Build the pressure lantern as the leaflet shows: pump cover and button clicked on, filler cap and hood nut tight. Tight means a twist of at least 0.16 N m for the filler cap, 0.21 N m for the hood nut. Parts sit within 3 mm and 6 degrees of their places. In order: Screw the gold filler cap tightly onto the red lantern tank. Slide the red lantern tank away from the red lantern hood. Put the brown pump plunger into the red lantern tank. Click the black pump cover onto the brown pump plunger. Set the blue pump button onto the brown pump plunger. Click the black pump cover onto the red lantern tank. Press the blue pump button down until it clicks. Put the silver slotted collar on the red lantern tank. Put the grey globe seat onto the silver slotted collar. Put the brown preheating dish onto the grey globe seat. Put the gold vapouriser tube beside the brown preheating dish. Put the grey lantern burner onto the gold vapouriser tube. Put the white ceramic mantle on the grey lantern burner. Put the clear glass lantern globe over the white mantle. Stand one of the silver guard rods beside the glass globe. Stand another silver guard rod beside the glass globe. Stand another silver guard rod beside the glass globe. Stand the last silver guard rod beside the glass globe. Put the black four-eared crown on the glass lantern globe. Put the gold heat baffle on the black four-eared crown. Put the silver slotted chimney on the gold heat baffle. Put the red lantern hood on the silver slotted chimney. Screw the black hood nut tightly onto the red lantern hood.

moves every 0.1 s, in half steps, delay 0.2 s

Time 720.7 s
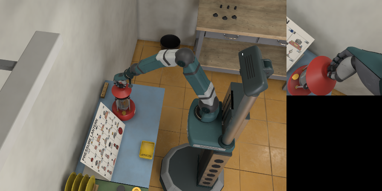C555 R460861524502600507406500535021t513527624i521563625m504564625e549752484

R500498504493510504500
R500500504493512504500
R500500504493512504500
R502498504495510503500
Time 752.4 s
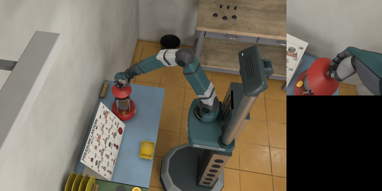C555 R459861523496600494415500553019t516529624i521561625m503564625e549752485

hold
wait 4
R503498505498504501500
R503498505496506502500
R504498504495508503500
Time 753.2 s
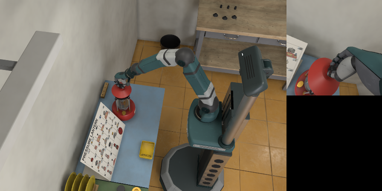C555 R459861524495600493416500554019t515529624i521561625m504564624e549752485

R504498504494510505500
R505498506492514506500
R505498506492516506500
R505498506492516506500
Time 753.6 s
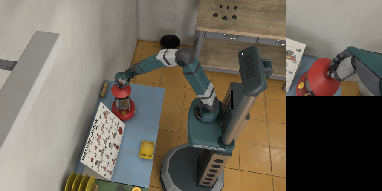C555 R459861524492599490419500559019t515529624i521561625m504565624e549752485

R507498505492514506500
R508498503493510504500
R507500501495508503500
R505500502
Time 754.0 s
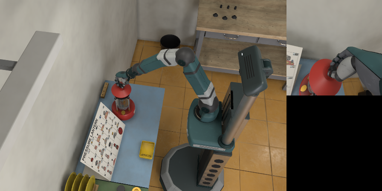C555 R459861524487598486425499566019t514530623i521561625m504565624e550752485

hold
hold
hold
Rt508527490
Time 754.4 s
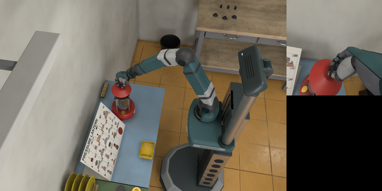C555 R459861524486598485426499568019t514530623i521561625m504566624e550752485

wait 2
Rt504514496i499491497m500494498
R506498499t500499500i500499500m500499500
R506496499t500498500i500502500m500502500
R505496502t500496500i500504500m500504500
R505496502t500489500i500511499m500510500
Rt501490500i500512499m500511500
R502498499i500511500m500505501
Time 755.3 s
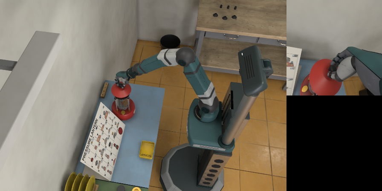C555 R459860524486598485427500568024t514528624i521565626m504569625e550752485

Ri500503500m500499500
Rt501499501
Ri500498500
hold
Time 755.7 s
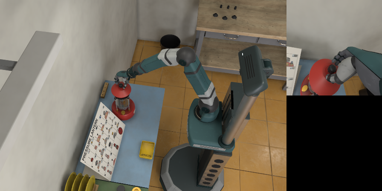C555 R460860524486598485427500568044t514518624i521577625m504577625e550751485

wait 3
R500500500502496499500
R500500500504492496500
R497500499508488494500
R497500499511482490500
